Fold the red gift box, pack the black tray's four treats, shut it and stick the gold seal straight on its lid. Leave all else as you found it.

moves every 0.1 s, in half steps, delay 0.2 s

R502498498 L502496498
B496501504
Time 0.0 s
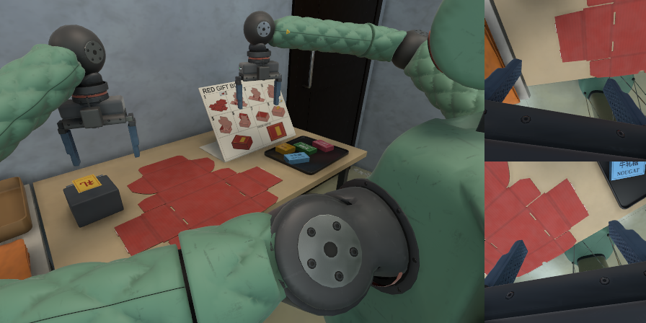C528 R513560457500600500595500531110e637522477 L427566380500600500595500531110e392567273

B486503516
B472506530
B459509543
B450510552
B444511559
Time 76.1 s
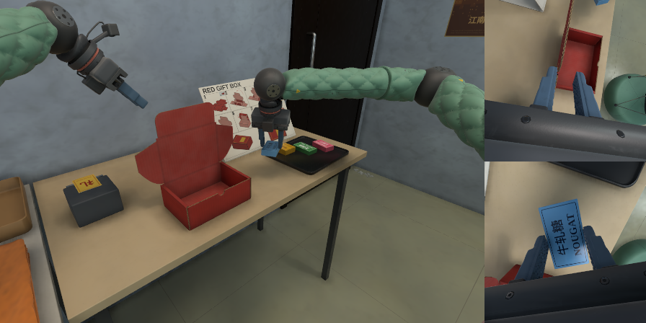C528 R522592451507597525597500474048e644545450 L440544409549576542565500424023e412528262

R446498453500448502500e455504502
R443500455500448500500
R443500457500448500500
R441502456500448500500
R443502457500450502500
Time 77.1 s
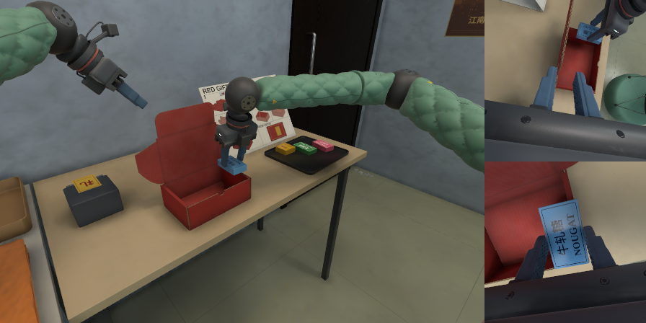C528 R490594426484597520577500563048e621546450 L439544409549576542565500424023e412528262

R443500457e425502486
R445502459
R447500459
R456500465
R468498476
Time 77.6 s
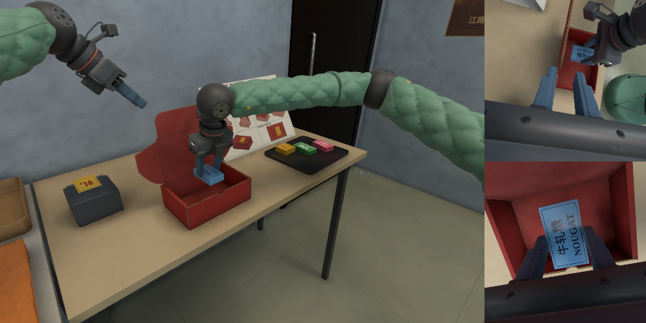C528 R474595415483597520576500565048e602545446 L439544409549576542565500424023e412528262

R485498485
R499496496
hold
hold
hold
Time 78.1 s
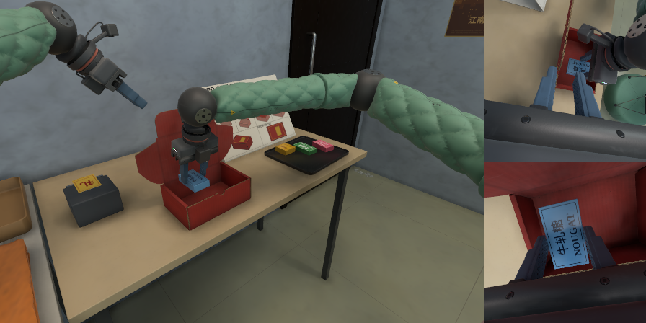C528 R466596409483597520576500565048e593545444 L439544409549576542565500424023e413527262

hold
hold
R504498501
hold
R504496501
hold
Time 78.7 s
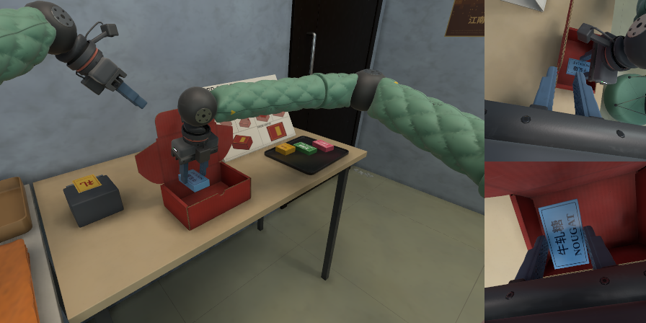C528 R466596409483597520576500565048e593545444 L439544409549576542565500424023e413528262

hold
R505528497500500500490
R507558497500500500490
R507572497500500500490
R504566499
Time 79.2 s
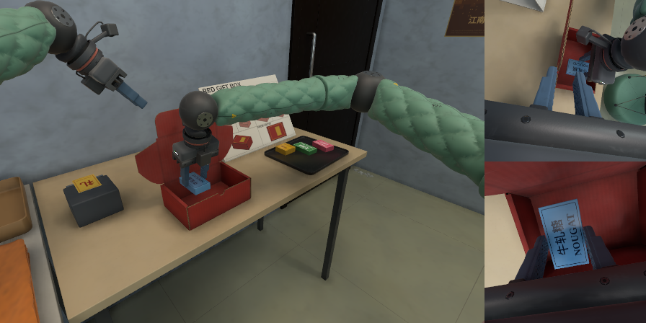C528 R466598409483597520576500565048e593546444 L439544409549576542565500424023e413527262

R504552499500500500495
R504532499500500500512
R502512500
R502502500
hold
